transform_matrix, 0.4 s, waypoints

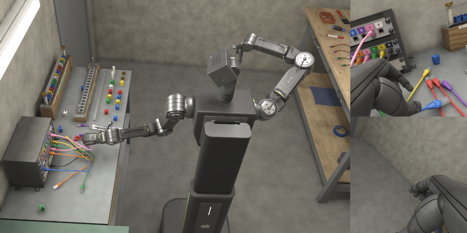R 545 -160 353, 0 0 -100, 100 0 0, 81, tips 13 -10 103, 18 89 104, 3 90 105, -11 90 102, -24 88 86. L 137 658 63, 42 29 -86, 15 -96 -25, 11, tips 13 -23 105, 13 -56 106, 5 -36 62, -8 -33 56, -18 -33 50. Base. Camera -1159 343 1588, 70 -7 -71, -2 -100 8
right matrix: 0.001 1.000 -0.002 0.545 1.000 -0.001 -0.001 -0.160 -0.001 -0.002 -1.000 0.353; gripper: 0.081; thumb: 0.013 -0.010 0.103; index: 0.018 0.089 0.104; middle: 0.003 0.090 0.105; ring: -0.011 0.090 0.102; little: -0.024 0.088 0.086
left matrix: 0.893 0.151 0.425 0.137 0.024 -0.957 0.289 0.658 0.450 -0.248 -0.858 0.063; gripper: 0.011; thumb: 0.013 -0.023 0.105; index: 0.013 -0.056 0.106; middle: 0.005 -0.036 0.062; ring: -0.008 -0.033 0.056; little: -0.018 -0.033 0.050
base: 0.000 0.000 0.000

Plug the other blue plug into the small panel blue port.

right matrix: 0.001 1.000 -0.002 0.545 1.000 -0.001 -0.002 -0.160 -0.002 -0.002 -1.000 0.353
left matrix: 0.873 0.141 0.468 0.157 0.003 -0.959 0.284 0.662 0.488 -0.246 -0.837 0.041; gripper: 0.010; thumb: 0.012 -0.023 0.105; ring: -0.008 -0.034 0.055
